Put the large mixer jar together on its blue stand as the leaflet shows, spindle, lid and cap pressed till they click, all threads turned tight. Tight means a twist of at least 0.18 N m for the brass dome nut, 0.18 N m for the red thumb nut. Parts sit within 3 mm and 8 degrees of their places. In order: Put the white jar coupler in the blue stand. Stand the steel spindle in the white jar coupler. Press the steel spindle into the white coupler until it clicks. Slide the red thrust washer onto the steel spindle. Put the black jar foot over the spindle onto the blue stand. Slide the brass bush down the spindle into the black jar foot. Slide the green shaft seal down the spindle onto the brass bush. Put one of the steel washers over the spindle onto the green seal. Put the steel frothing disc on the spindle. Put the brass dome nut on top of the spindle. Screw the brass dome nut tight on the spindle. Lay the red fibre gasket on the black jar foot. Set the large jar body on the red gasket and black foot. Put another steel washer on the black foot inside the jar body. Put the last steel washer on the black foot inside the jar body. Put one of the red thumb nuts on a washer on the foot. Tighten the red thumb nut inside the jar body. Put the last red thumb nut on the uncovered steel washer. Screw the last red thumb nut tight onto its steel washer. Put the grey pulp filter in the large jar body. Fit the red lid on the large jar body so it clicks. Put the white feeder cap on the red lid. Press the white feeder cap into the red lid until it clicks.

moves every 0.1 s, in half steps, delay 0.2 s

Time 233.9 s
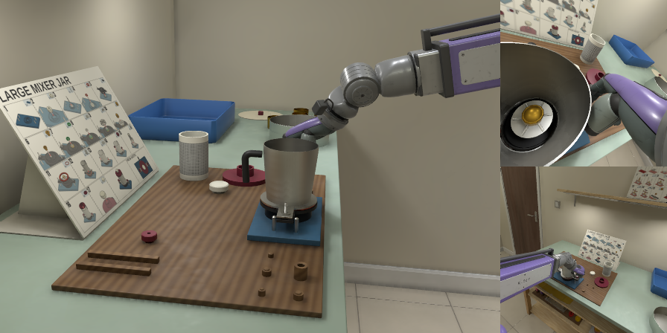C517 R526577498485598487440501580020t514531621i524567623m506565622r492528568l484530559e577523482

R499500503500424500500t501500500m500501500
R499500503500412500500i500502500m500501500
R497498503500412500500t500497500i500503500m500503500
R497498503498410501500i500503500m500504500
R497498503498404501500i500501500
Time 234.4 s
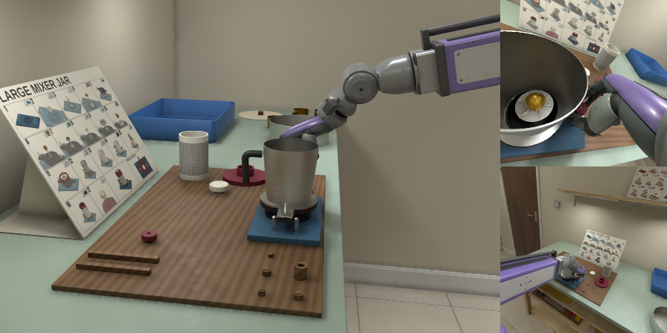C517 R526578498491598484418502557024t515529621i524569623m506567622r492529570l484530560e580523491

R496496502498400501500t501502500i500499500m500498500r499503508l498503511
R497498499498400501500t501504500i500495500m500496500
R498498501496414502500i500492500
R500498500497452499500t500503500i500497500m500496500l500501503
R502498499497484499500t500499500i500501500m500498500
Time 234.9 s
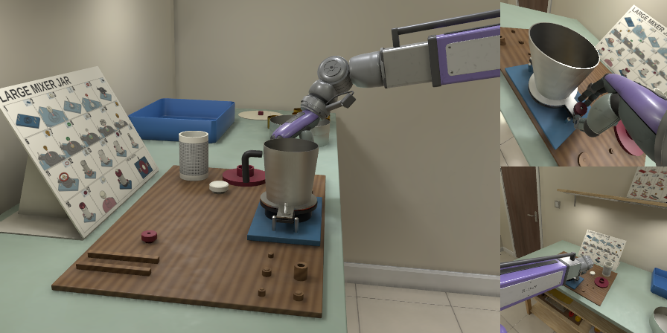C517 R525578498508598484407501464026t515528621i524570623m506568623r492531576l482531568e569523511

Rt500506498i499498499m500498499r500499499l501500499
Rt501510497i499496499m500497498r500499496l502499496
Rt500508498i499497500m500498499
R503498501500512500500t500508498i500497500m500497499r500499496l502499496
R503498501502548499500t500510497i500495499m500495499r500499496l502500496
